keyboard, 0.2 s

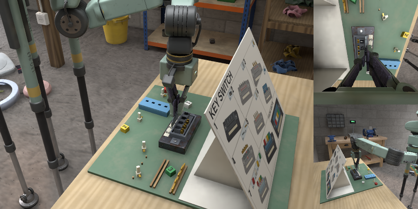R 52 537 718, 0 100 -1, -92 0 40, 2. Base. Camera 642, 0 59 81, 100 1 0

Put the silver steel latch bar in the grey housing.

> d2 f4 w5 x2
